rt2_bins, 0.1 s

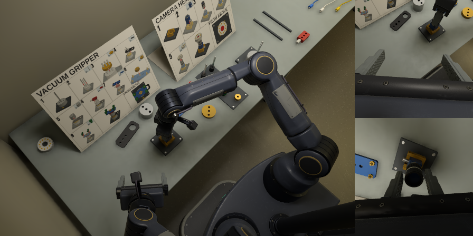R 487 55 94, 0 0 -100, -44 90 0, 41. L 392 250 218, 51 -43 -74, -64 -76 1, 110. Base. Camera 221 344 1064, 26 -33 -91, -70 -71 6

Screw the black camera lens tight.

0 128 128 128 128 128 128 194 128 128 128 128 128 128 0 128 128 128
